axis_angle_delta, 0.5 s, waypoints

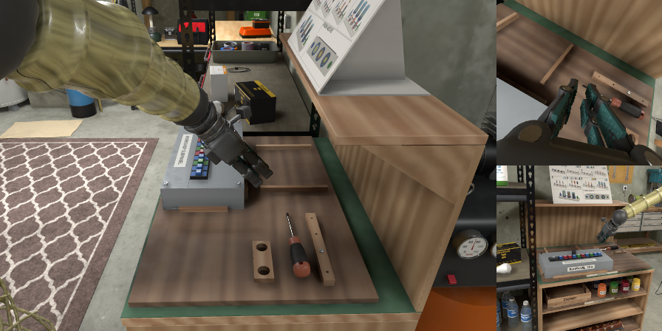R 798 -233 137, 63 -11 -77, -17 -99 0, 17. Camera 472 -844 558, 38 77 -50, 90 -44 1

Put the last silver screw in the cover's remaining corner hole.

position: 5.0 -15.5 -1.7; rotation: -0.49 -0.63 -0.60 0.1; gripper: 2.5
